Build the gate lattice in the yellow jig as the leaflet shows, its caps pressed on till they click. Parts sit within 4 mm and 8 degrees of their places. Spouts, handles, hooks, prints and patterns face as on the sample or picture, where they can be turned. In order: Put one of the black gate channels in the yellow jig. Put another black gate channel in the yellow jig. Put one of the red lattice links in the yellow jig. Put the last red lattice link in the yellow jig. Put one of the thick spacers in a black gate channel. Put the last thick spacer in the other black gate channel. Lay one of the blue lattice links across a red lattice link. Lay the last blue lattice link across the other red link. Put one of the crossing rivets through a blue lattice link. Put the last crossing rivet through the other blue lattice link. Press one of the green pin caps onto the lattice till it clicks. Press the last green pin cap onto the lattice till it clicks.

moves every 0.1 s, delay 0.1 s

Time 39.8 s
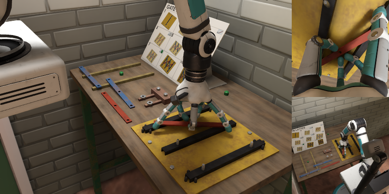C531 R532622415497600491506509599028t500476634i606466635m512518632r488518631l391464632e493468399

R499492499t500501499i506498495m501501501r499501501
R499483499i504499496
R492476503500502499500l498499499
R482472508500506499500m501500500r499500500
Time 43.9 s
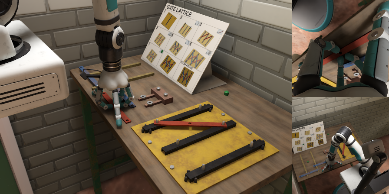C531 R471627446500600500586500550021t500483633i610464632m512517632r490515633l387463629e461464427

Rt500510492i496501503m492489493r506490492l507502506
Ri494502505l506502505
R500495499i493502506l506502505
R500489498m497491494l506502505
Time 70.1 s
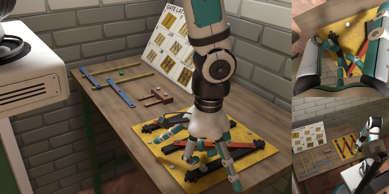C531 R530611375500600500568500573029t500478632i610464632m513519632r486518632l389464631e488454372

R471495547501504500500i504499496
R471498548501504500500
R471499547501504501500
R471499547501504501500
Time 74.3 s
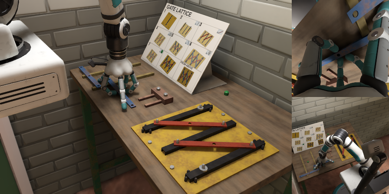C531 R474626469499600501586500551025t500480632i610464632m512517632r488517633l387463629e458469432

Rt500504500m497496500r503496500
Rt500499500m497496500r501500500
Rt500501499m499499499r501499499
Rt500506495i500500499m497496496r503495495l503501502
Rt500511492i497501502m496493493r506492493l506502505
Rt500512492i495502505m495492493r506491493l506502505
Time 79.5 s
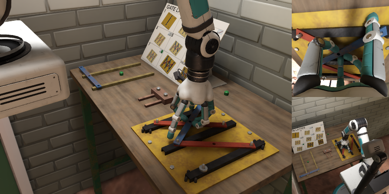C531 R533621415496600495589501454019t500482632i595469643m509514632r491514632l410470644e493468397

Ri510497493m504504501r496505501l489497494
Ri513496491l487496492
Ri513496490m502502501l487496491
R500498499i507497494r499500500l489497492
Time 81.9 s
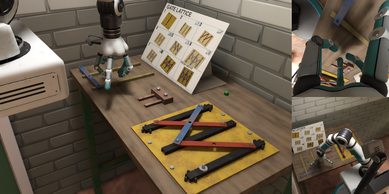C531 R466609476500600499597500525030t500478632i612464630m513518632r486518632l387464629e448459428

R460500535501487500500
R460501535501487500500
R462506533501487500500i501500499
R466512530501489500500
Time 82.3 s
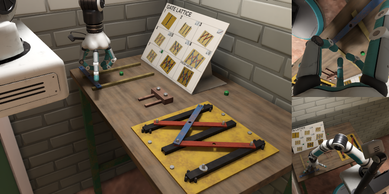C531 R448610492501600499590500544030t500478632i612463630m513518632r486518632l387464629e438465435

R477518519501493500500
R489520508501497500500
R497513501
R500504499
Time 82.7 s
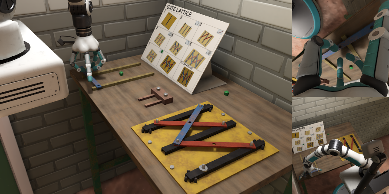C531 R440618499501600500586499552030t500478632i611464631m513518632r486518632l387464629e434472440

hold
hold
R500506499
R500512499
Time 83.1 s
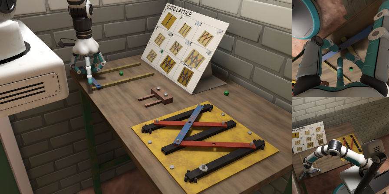C531 R440619499501600500586499552030t500478632i611464631m513518632r486518632l387464629e434473441

R500512498
R500507499
R500503498
R500500499
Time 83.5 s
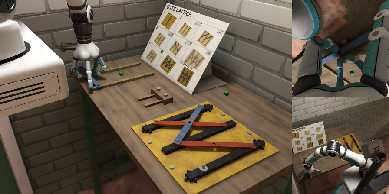C531 R440623499501600500586499552030t500478632i611464631m513518632r486518632l387464629e435475442

R500499499
hold
Rt500501500m499499500r501499500
Rt500505500m497496500r503497500
hold
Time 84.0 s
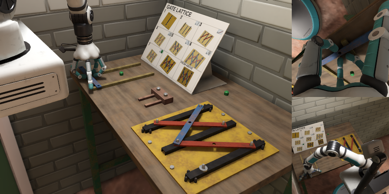C531 R440624499501600500586499552027t500479632i611464631m513518632r487517632l387464629e435476442

Rt500505500m497496500r503496500
Rt500505500m497496500r503496500
Rm497496500r503496500
Rt500501499m499498499r501499499l501500500
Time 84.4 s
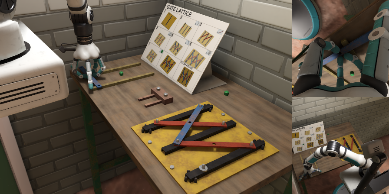C531 R440624499501600500586499552019t500483633i611464631m510514633r490515633l387464629e435476442

Rt500506495i499500500m497495495r503495495l503500502
Rt500510491i496501503m495492492r505492492l505501505
Rt500511491i494502505m494490491r506491492l506502505
R500498499t500512492i495502504r505490493l506502505
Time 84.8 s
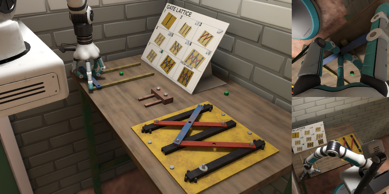C531 R440624499501600500586499552017t500484632i606466635m509514632r491515632l392465634e435476442

R500492499i497501503l506502504
R501485498t500512491i498501501r503490493l506502504
R505474494i499500500m497489493
R511466487500501500500i498500501r503490493l506502504
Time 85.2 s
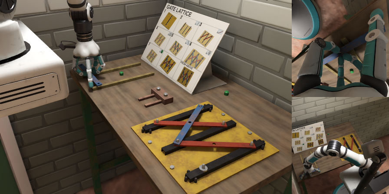C531 R441620499501600500586499552016t500484633i600468640m507514632r492514632l400467639e435474441

R522470476500505500500i495501503l506502504
R532481465500509500500i494502504m498489494l506502503
R537491460500511500500
R538496460500512500500t500513489m499489493r502489493l502501501
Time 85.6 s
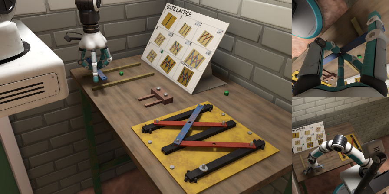C531 R452609487501600501590499544016t500484633i596469642m507514632r492514632l406469643e439462433

R538498459500511500500m499489493l504501502
R538498459500511500500
R538499459500511500500
R538499459499511500500m500489494r501489494
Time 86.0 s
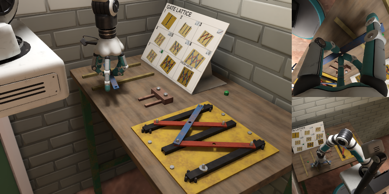C531 R470609468500600501597499526016t500484633i594470644m507514632r492514632l410471645e452456423

R538499459499511500500
R538499459500511499500
R538499459500511499500
R538498460500511500500m501488494r500489494
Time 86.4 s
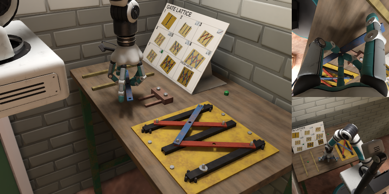C531 R487609451500600501600500509016t500484633i594470644m507514632r492514632l411471645e463454415

R538498460500510500500
R538499459499510499500
R538499459499511499500m502488494r499489494
R538499459500511500500
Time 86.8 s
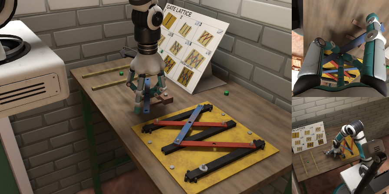C531 R504609433500600501600500493016t500483633i594470644m507513632r492514632l411471645e473453405

R538499459500511500500
R538499459499511500500
R538499460499511499500t500514488m503488494r498489494
R538499460500511499500
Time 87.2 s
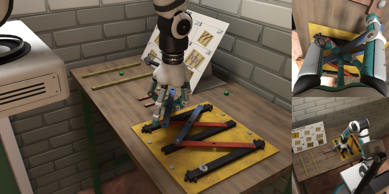C531 R519609418500600501598500478016t500483633i594470644m507513632r492514632l411471645e480454397

R538499460500511500500
R538499459499511500500
R538501460499511500500
R535505463500510499500
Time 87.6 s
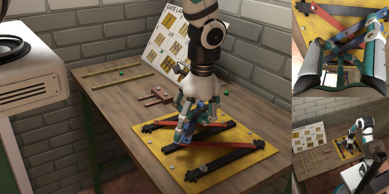C531 R536609401500600500593500462016t500483634i594470644m509513632r491513632l411471645e488457386

R525512473500507499500t500515487m502489495r498490495
R514516484499504500500
R506511493499502500500
hold
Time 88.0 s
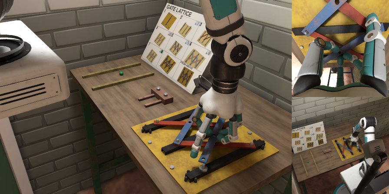C531 R545615390499600500589501454017t500483634i594470644m510513633r490513632l411471645e496463379

hold
hold
hold
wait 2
R499499501
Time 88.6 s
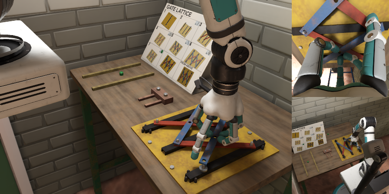C531 R546615390500600500589500454017t500483634i594470644m510513633r490513632l411471645e496464379

Rt500515486m502489495r498490495
hold
hold
Ri504499497l493498496
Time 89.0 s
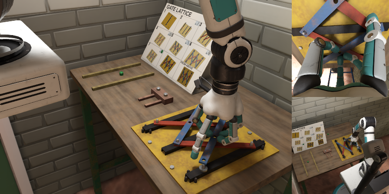C531 R545615391500600500589500454017t500483634i594470644m510513633r490513632l411471645e496464380

Rl491497495
hold
Ri506498496l492498495
Ri506498495l494498495
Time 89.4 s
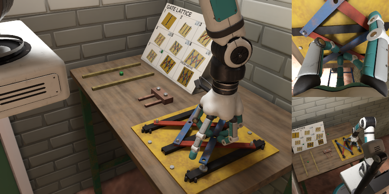C531 R545615391500600500589500454017t500483634i597469641m510513633r490513632l403468641e496464380

Ri506498495l494498496
Ri506498495l494498495
Ri508497494l493498494
hold
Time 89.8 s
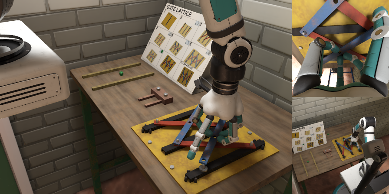C531 R545615391500600500589500454017t500483634i605466635m510513633r490513632l395466635e496464380

hold
R500501500501500500500
R501504501
R501507500501501500500
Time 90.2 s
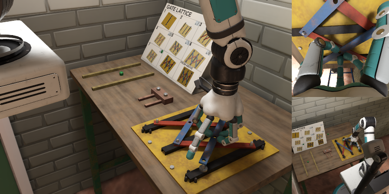C531 R546616391500600501589500454017t500483634i609464632m510513633r490513632l391465632e497465380

R500508500
R499508499500500500500
R499510499
R499509499i503499497l497499498
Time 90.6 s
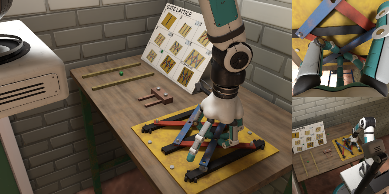C531 R546618391500600501588500453018t500483631i609464632m511513633r489514633l391465632e498466380

R499507499
hold
R499507499i501500499
R499506499t500509494m501493498r499493497
R499502499
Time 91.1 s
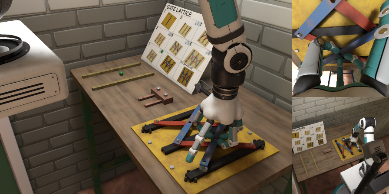C531 R546618391500600501588500453017t500484630i612464629m511512632r489513631l388464629e498467380

R499497499
R498492499
R498488499
R498490499
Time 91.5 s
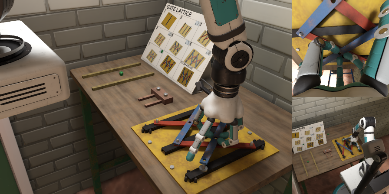C531 R546617391500600501588501453017t500483632i612464629m511512633r489512632l388464630e497465380

hold
Rt500510493
hold
R500499499501500501500
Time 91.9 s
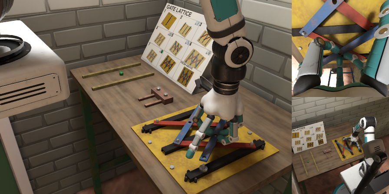C531 R546615391500600501588501453017t500483632i612464629m511512633r489512632l388464630e496464379

R500502498504499503500
R499506497506499505500
R499508498505499504500
R499508499
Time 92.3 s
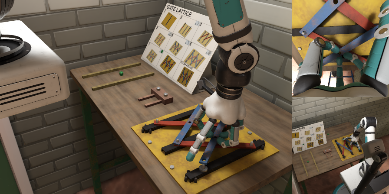C531 R546617391495600507589508454016t500483633i612464629m511511632r489511631l388464630e498466377

R499507499
R499506499
R499503500
hold
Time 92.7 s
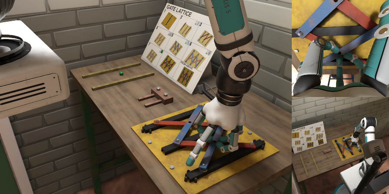C531 R546621391494600508589509455016t500483633i612464629m511511632r489511631l388464630e500469377

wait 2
R500500499t500505496m500497499r500497499
Rt500499500m500499500r500499500
Rm500501500r500501500
Rt500499500m501501500r499501500
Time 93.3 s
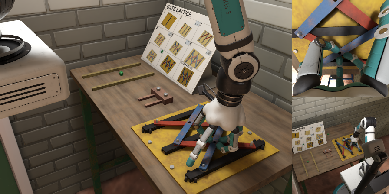C531 R546621391494600508589509455017t500482633i612464629m511511632r489511631l388464630e500469377

Rt500499500r499502500
Rm502501500r498501500
Rt500494500m504505500r496505500
Rm504507500r497506501l499500500
